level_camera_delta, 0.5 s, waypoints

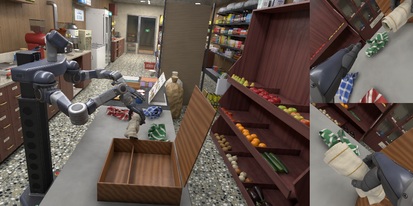R -75 581 1259, -4 100 0, 100 4 3, 53, tips 22 15 125, 19 84 126, 2 82 128, -13 79 122, -28 102 103. L -135 564 1569, 17 98 -6, -93 18 33, 30, tips 55 -104 74, 27 -144 97, 4 -153 102, -17 -144 98, -40 -123 85. Base. Camera 745, 3 33 94, 100 -8 0

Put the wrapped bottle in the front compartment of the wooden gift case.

R485495432500501503485t497545484i501485498m502471492r501495499l500499501 L500500500500500500501t500500500i500500500m501500499r500500500l500500500 B500500500
